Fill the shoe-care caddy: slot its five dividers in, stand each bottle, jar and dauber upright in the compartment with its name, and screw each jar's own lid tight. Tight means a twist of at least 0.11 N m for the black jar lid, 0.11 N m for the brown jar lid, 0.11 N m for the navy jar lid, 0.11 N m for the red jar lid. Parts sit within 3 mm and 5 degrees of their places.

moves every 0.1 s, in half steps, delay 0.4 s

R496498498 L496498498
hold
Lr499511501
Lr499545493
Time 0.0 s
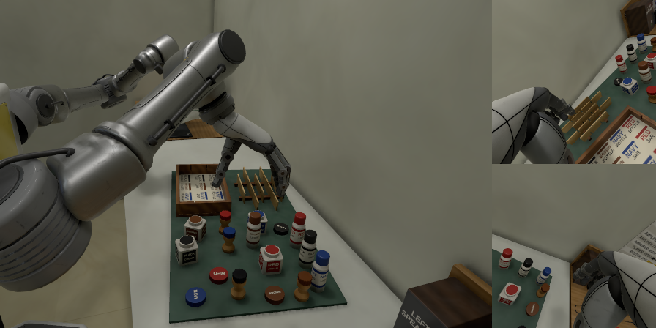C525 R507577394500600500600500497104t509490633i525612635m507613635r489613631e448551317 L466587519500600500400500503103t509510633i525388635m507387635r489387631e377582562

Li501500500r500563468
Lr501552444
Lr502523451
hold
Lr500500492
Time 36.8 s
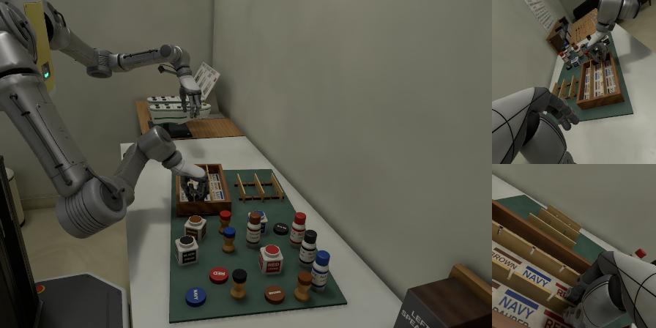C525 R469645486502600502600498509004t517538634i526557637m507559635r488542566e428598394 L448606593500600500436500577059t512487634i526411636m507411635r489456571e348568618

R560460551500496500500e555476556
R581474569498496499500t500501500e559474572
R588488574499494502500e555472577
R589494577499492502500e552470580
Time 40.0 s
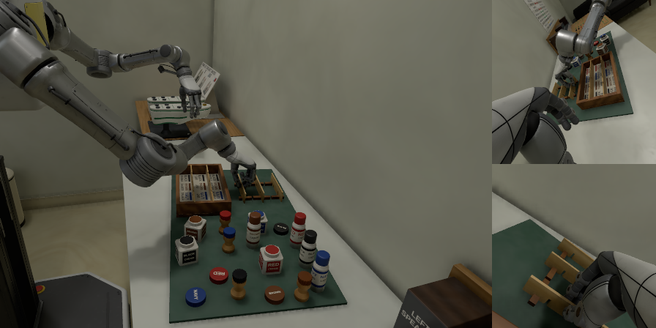C525 R508647518500600500598500518001t517541635i526558636m507558636r489543571e447587431 L448606593500600500436500577059t512487634i526411636m507411635r489456571e348568618

R471420492501454498500e533464442
R459436490501440498500t501512496r500501497e531462432
R453454490500432500500
R453470490502432501500
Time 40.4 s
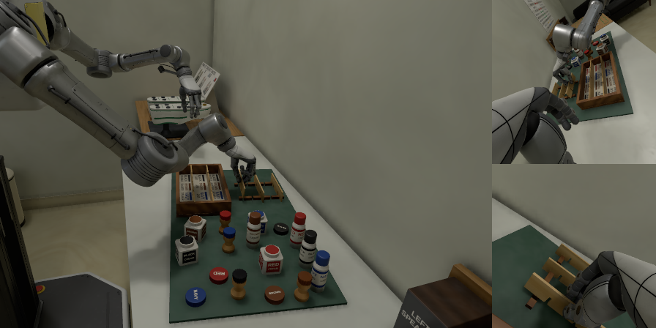C525 R506637518501600500597499525000t517543635i526559635m507558636r489543566e451583426 L448606593500600500436500577059t512487634i526411636m507411635r489456571e348567618

R455482488502432501500t501512496r500501498
R455490488502430501500t501512496
R453494488504430501500t501512496r500501498
R451496489504432501500t501512496r500502499e529436466
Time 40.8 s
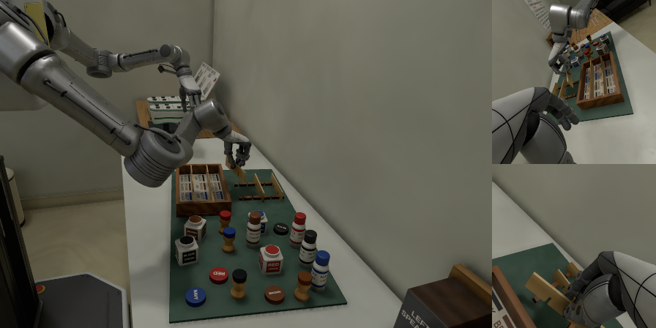C525 R498626517503600501578498562000t517543635i526559635m507558636r489544563e457575412 L448605593500600500436500577059t512487634i526411636m507411635r489456571e348568618

R449498488504432501500t501512496
R445502487504432501500t501512496
R433512485503434503500t501512496
R427520485503442503500t501512496
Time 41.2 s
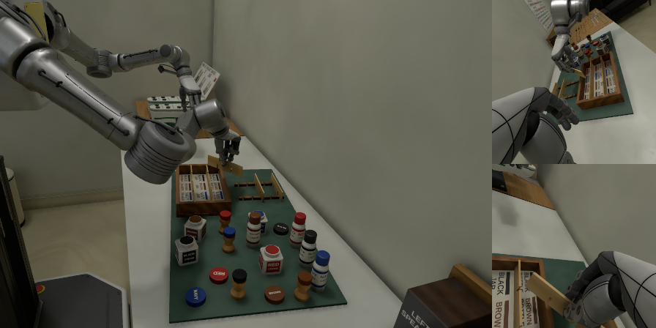C525 R489624515503600503540496592000t517543635i526559635m507558636r489546561e461565403 L448606593500600500436500577059t512487634i526411636m507411635r489456571e348568618

R447530488501462503500t501512496
R473534492501482503500t501512496
R491524497t501512496
Rt501512496
